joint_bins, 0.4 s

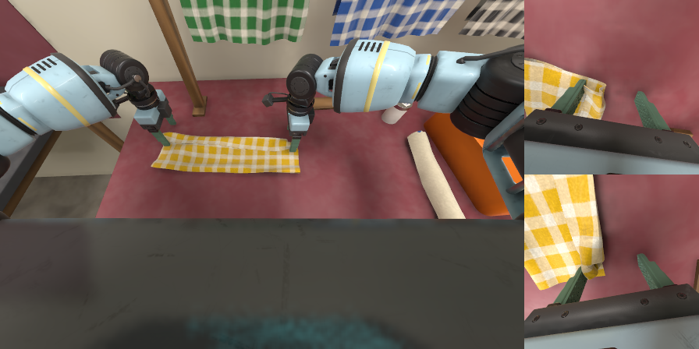R joints 117 21 -106 83 92 -74 -29, 552 -97 818, 0 0 -100, 100 2 0, 82. L joints 103 46 -84 82 -99 84 -54, 576 314 817, 0 0 -100, 100 1 0, 81. Torso joints 393. Base. Head 0 63. Camera 182 0 1276, 45 0 -89, 0 -100 0

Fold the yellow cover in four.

127 124 130 117 130 126 121 141 129 123 128 118 129 128 123 141 128 128 128 128 128 128
